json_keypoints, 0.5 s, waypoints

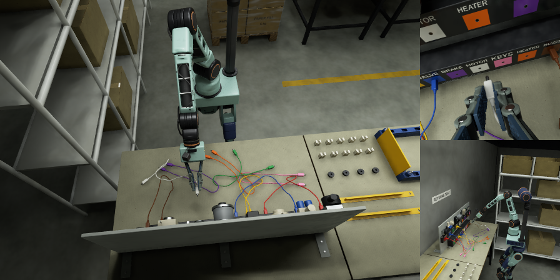R 604 -95 190, 62 0 -78, 1 -100 0, 13. Base. Camera 993 -42 1164, -53 2 -85, 9 100 -3
{"arm": {"points": [529.3, -94.9, 284.0, 603.7, -78.3, 189.9, 603.9, -111.0, 190.0]}, "base": [0.0, 0.0, 0.000]}

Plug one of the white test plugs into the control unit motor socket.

{"arm": {"points": [577.8, -67.6, 238.4, 654.5, -57.2, 146.2, 654.7, -77.2, 146.2]}, "base": [0.2, 0.0, 0.000]}
